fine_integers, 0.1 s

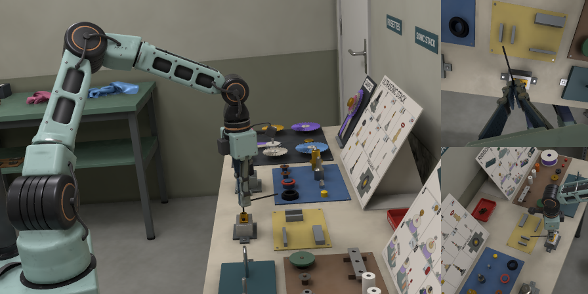R 483 185 83, 0 0 -100, 8 -100 0, 3. Base. Camera 131 -1048 646, 23 92 -31, 96 -27 -10
48296,18532,8258,31346,1240,-19,300,0,0,0

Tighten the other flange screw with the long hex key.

48190,18728,8458,30766,6548,-5,2,-2,-5,0
